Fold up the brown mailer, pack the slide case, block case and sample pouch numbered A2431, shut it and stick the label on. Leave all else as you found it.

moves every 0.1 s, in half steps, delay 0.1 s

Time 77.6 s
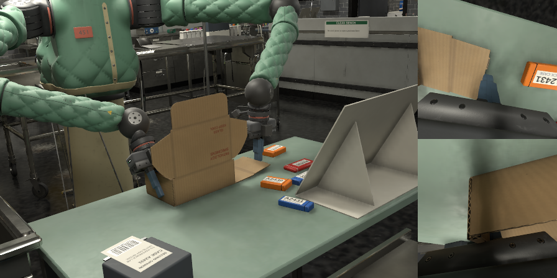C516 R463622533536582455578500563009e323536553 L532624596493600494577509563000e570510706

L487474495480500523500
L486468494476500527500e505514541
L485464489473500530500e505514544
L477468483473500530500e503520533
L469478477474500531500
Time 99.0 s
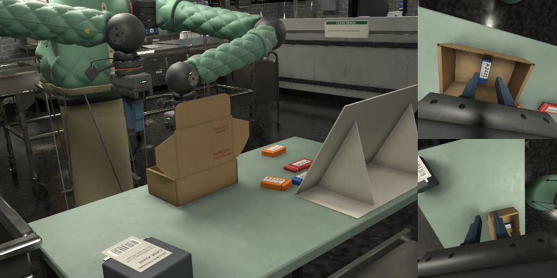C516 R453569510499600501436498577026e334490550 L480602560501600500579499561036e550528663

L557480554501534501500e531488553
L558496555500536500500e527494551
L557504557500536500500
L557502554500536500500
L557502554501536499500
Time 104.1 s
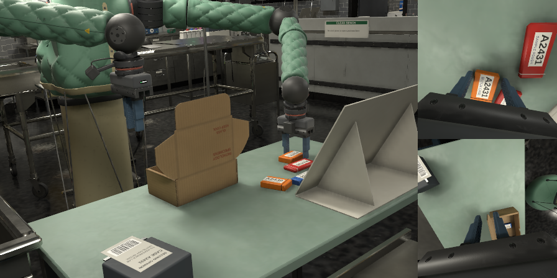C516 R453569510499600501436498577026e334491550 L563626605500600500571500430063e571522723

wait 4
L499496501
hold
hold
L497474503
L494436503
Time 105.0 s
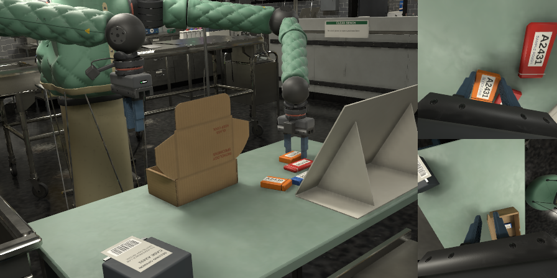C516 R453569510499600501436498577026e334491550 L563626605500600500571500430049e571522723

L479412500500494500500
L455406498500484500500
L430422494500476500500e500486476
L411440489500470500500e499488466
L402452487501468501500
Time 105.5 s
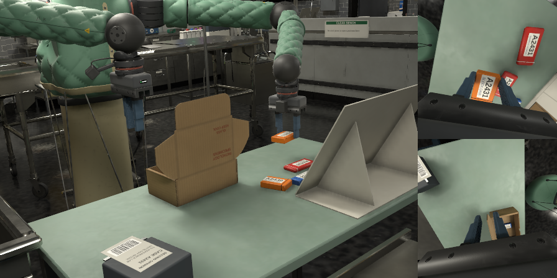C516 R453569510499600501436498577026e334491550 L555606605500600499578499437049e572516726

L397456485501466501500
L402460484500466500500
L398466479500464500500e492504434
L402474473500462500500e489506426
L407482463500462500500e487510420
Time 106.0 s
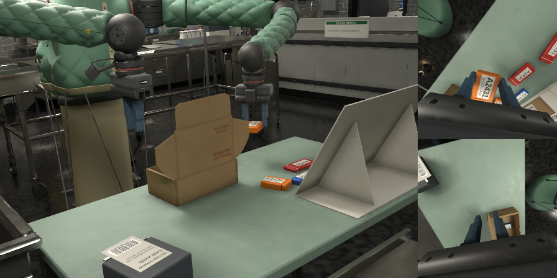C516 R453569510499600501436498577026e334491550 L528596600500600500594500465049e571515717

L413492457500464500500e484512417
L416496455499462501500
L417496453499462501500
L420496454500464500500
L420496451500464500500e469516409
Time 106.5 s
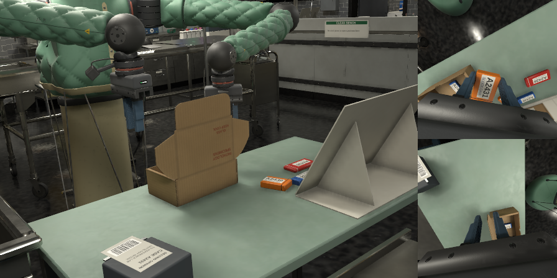C516 R453569510499600501436498577026e334491550 L505594589500600500600500501049e567518697

L422498447500462500500e465518408
L428498438500460500500e459516405
L434500433499462501500
L440498428497464500500
L444500424499462499500
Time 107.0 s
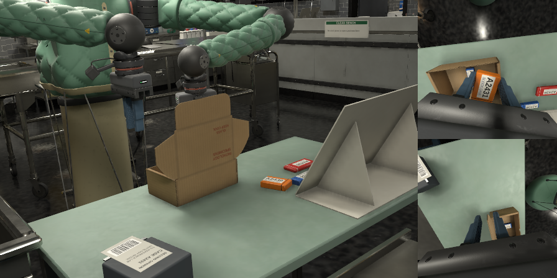C516 R453569510499600501436498577026e334490550 L485594573500600501594500535049e558521675

L446502419500462500500
L447512418500464500500e439522412
L451524425497472500500e440522419
L465536443497486500500
L482536468
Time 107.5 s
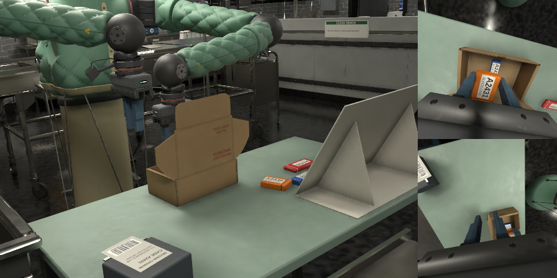C516 R453569510499600501436498577026e334490550 L471598552500600501577500564049e544525654

L493516490
L500500500499500499500
hold
hold
hold
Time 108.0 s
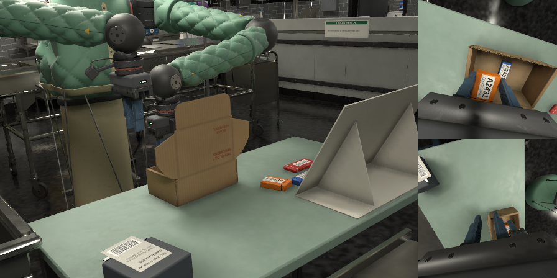C516 R453569510499600501436499577026e334490550 L469603548500600500576500565049e540528650

hold
L500498503
hold
L500496503
hold
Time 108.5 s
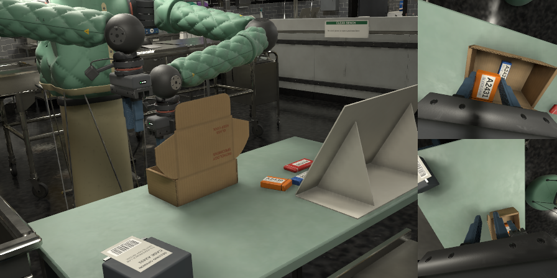C516 R453569510499600501436498577026e334490550 L469603548500600500576500565049e541528650

hold
L492530510
L488564514
L489580512e481548493
L495578507e479544492
L498562504e481536491
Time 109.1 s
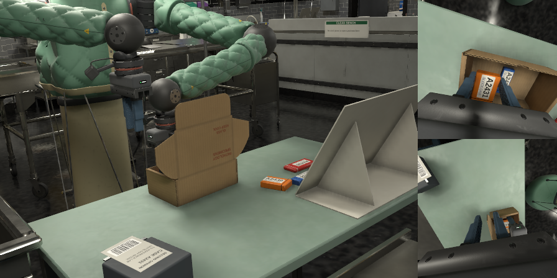C516 R453569510499600501436498577026e334490550 L467612549500600500576500565049e539534651

L497540503e483528491
L499518501e486518491
hold
hold
hold
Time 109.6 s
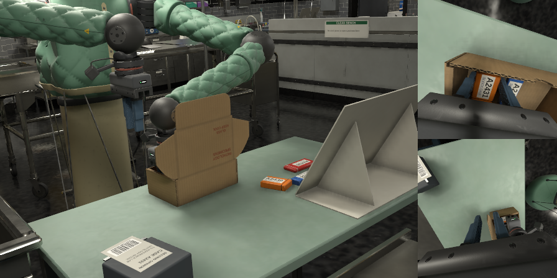C516 R453569510499600501436499577026e334490550 L467625550500600500576500565049e538539651

L501496501500500500510
L500496500500500500505
L499496501
hold
hold
hold
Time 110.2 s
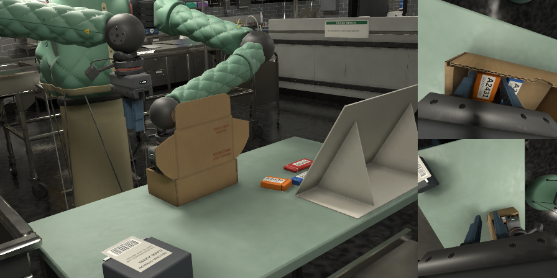C516 R453569510499600501436498577026e334490550 L467625550500600500576500565054e537539651

L500490503
L500458503
L500420500
L500398500e506458492
L505396506501502501500e509454495
L530416527501510501500e524466521
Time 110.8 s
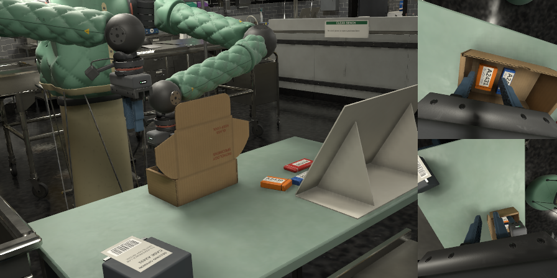C516 R453569510499600501436498577026e334490550 L467611549500600500576500565054e540532651

L558446550500520500500e540476547
L578474565500526500500e548484565
L580492571500528500500e546494572
L583502573500530500500e543498574
L583504571500530500500e539494573
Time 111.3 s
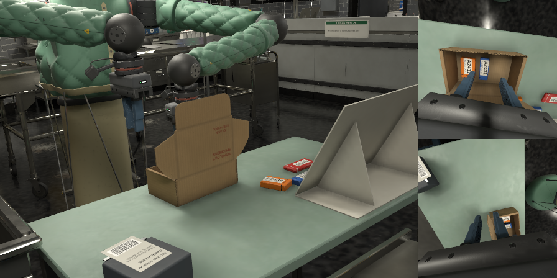C516 R453569510499600501436498577026e334490550 L483598562500600500586500550054e553524666

L583502565501528499500
L588500561501528499500
L591500555500528500500
L594502553500528500500
L592502551501526499500e520490560
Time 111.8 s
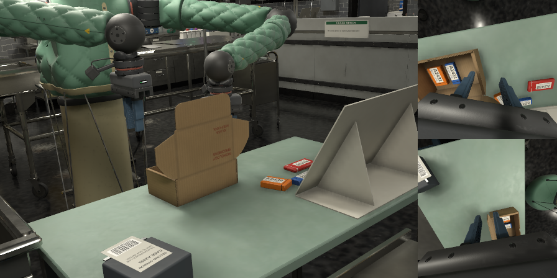C516 R453569510499600501436498577026e334490550 L505599577500600500596500527054e564521690

L592500548501526499500
L595500549500528500500
L592502548500528500500
L594500547501528499500e509496549
L596500543501528499500e507494540
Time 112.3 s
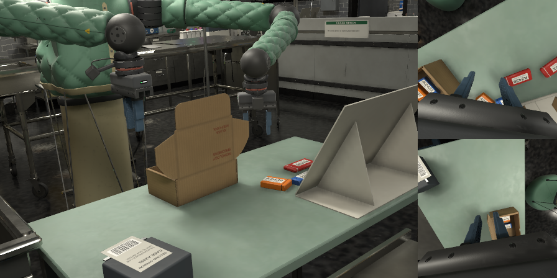C516 R453569510499600501436498577026e334490550 L534601591500600500600500499054e570518711

L597500539500526500500e505492536
L602500538500526500500
L600498530499526499500
L603500528499526499500
L602500526501526499500
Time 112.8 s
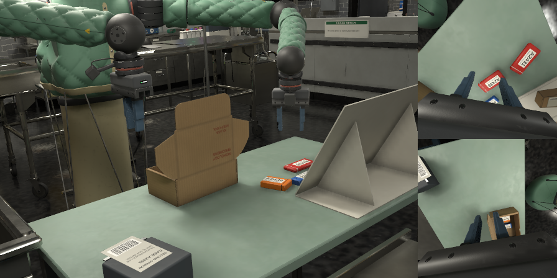C516 R453569510499600501436498577026e334491550 L562602601499600500596501474054e572516725

L599502526501524499500e500498497
L598516527499524499500
L587532524499522499500
L552550515
L515554505501504499500
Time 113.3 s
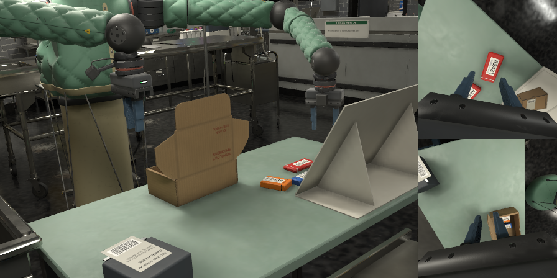C516 R453569510499600501436498577026e334491550 L589606608499600500588501453054e572516730

L499536499
hold
L496496501499500499500
hold
L497496503500500500515
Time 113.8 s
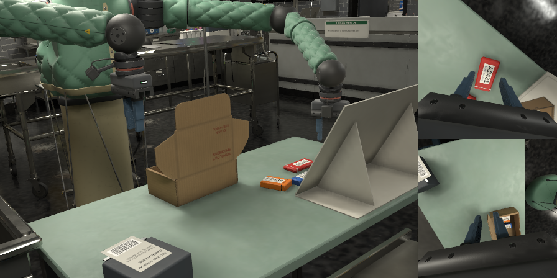C516 R453569510499600501436498577026e334491550 L591615608500600500587500451054e572519728

hold
hold
hold
hold
hold
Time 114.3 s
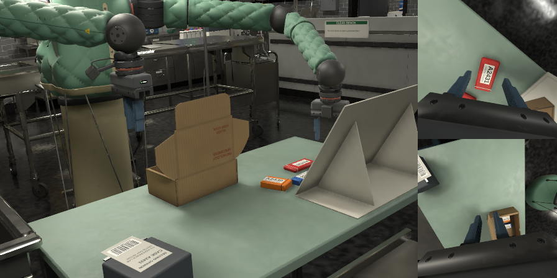C516 R453569510499600501436498577026e334491550 L591615608500600501587501451069e572519728

L497498500
L496524498499504499500
L494548497499506499500
L494550497e493522466
L496538498500502500500e495518464
L497516503
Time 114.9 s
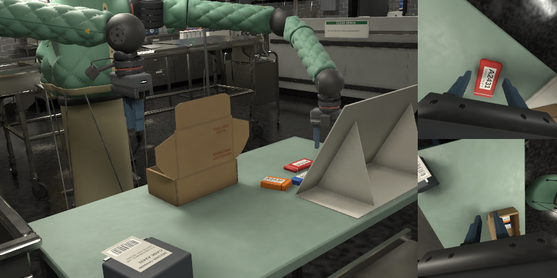C516 R453569510499600501436498577026e334491550 L591623607500600500586500448069e571522725

hold
L497494503
hold
hold
hold
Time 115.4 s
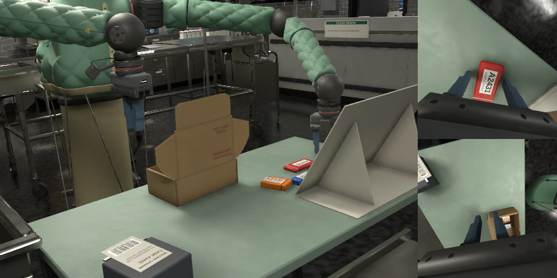C516 R453569510499600501436499577026e334491550 L591626608500600500585500448069e571523725

L497496500
hold
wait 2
L497496500500500500474
L497496500
hold
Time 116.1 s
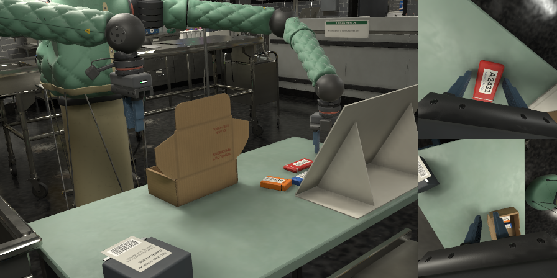C516 R453569510499600501436498577026e334491550 L591626607500600500585500448066e571523725

hold
hold
hold
hold
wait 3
L497474500
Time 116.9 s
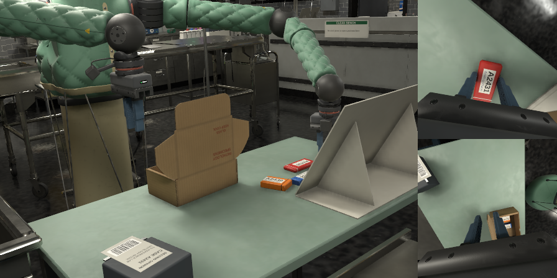C516 R453569510499600501436498577026e334491550 L591626607500600500585500448045e571523725

L497438500
L483416499499496499500
L456418496500486500500
L427434494500478500500e501486489
L408460491500474500500e499494482
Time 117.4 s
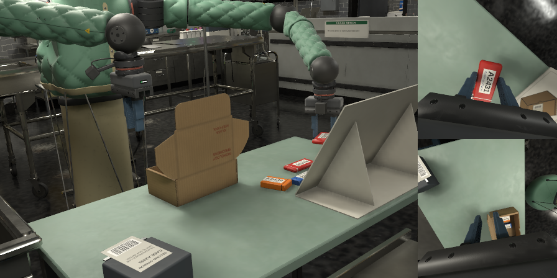C516 R453569510499600501436498577026e333491550 L586612607500600500588500452045e572518728

L399478489500470500500e500498476
L396486489500468500500
L396484486501468501500
L393484483500468503500
L395484476499468501500
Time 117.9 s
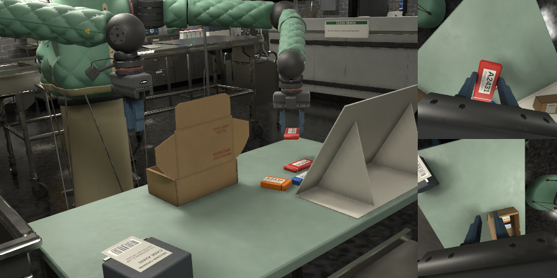C516 R453569510499600501436498577026e334491550 L558605603500600500598500481045e572517727

L395484471500466500500e493508436
L398482465500464500500e492504429
L403482464500464500500
L400484464501464501500
L401482463499464501500
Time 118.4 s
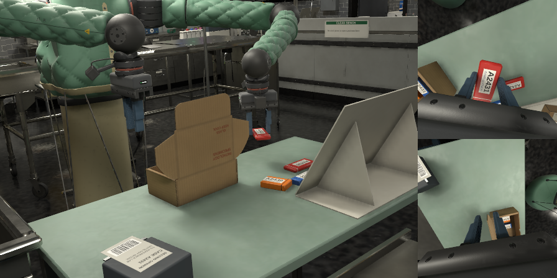C516 R453569510499600501436498577026e334491550 L533602596501600500599499510045e571518714

L406482459499464501500e480514415
L407484454500464500500e478510410
L411482446500464500500e472512404
L415484442500462500500e469518406
L420488438499464501500e464516403
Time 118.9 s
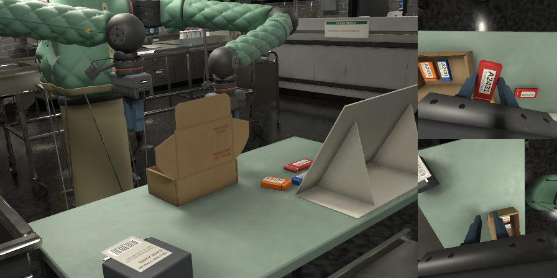C516 R453569510499600501436498577026e334490550 L506597582501600500589500546045e566520695

L421496434499466501500
L435510440500474500500
L457528453500486500500
L479530471
L492514488
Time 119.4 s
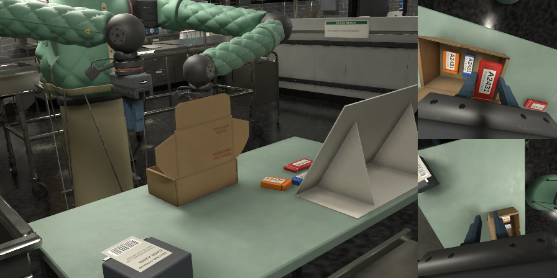C516 R453569510499600501436498577026e334490550 L490600568500600500576500565045e557525674

hold
hold
hold
L503532500
L507568496e484534482
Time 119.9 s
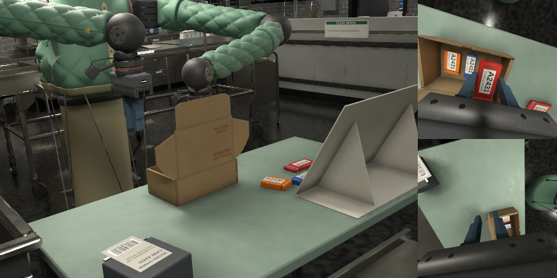C516 R453569510499600501436499577026e334490550 L490602567500600500576500565045e556526673

L504588499e481542482
L501578499e480542481
L497566503
L497542500
L497518503
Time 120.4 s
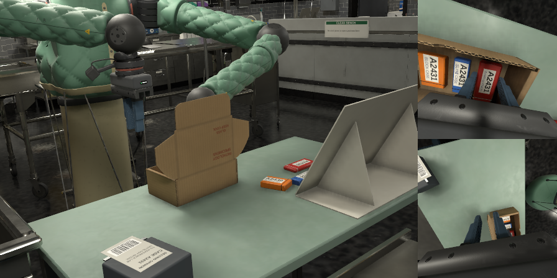C516 R453569510499600501436498577026e334490550 L491623566500600500576500565045e553535672

hold
hold
hold
L497498500500498500510
hold
hold
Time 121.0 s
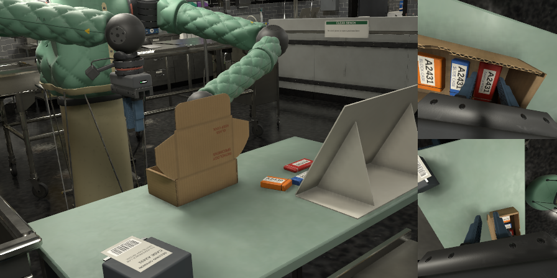C516 R453569510499600501436498577026e334490550 L491625566500600500576500565048e553536672

L499496501
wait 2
L499490501
L499456501
L497418503e505468493
L494394505e506456492
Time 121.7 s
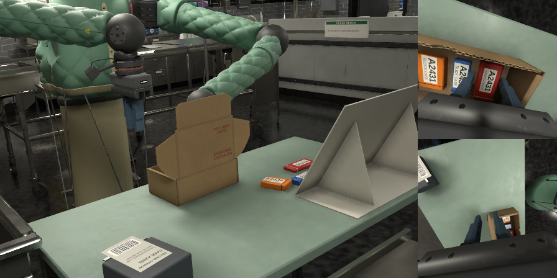C516 R453569510499600501436498577026e334490550 L491624566500600500576500565055e553535672

L492390510501504499500e507458496
L496398517501514499500e507462499
L503412521500526500500e511464509
L510430523500534500500
L516448523501536501500
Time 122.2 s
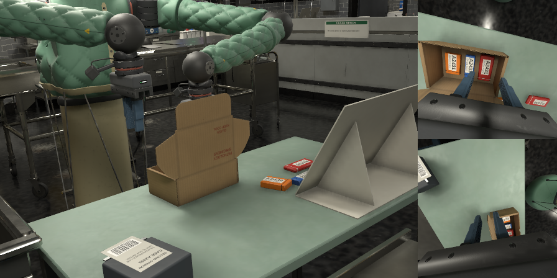C516 R453569510499600501436498577026e334490550 L491598568501600500580500560055e558522675

L517456522501538501500
L517458522501538499500
L516458523501538499500
L514456522500538500500
L517456522500538500500e508480515
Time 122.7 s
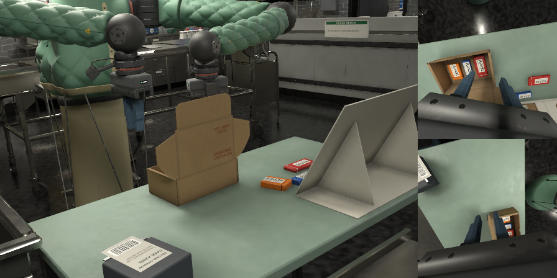C516 R453569510499600501436498577026e334490550 L495585574500600500596500529055e562516682

L517456522500538500500e506480513
L517458519500538500500e505486512
L518464514500538500500e503488506
L520472501500538500500
L525478488501538499500
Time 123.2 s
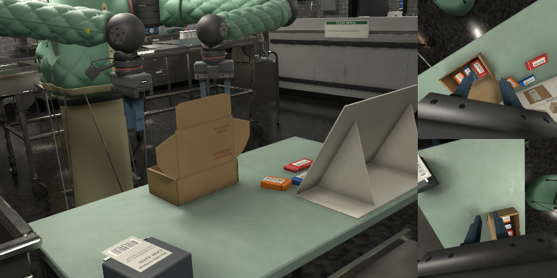C516 R453569510499600501436498577026e334490550 L501573580500600500599500489055e565510689

L527486479501538499500
L527490470500538500500
L528492469500538500500
L530492467500538500500
L528492469500538500500
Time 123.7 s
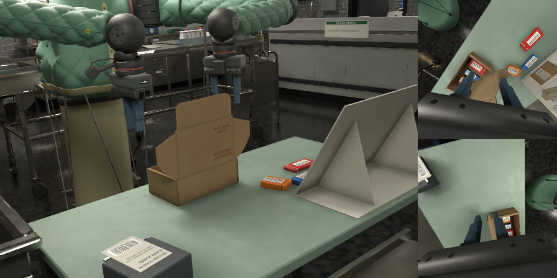C516 R453569510499600501436498577026e334491550 L509570573499600500589501454055e564509688

L528492469500538500500e489496470
L528492469499538499500
L527492470499536499500
L514494482500522500500
hold
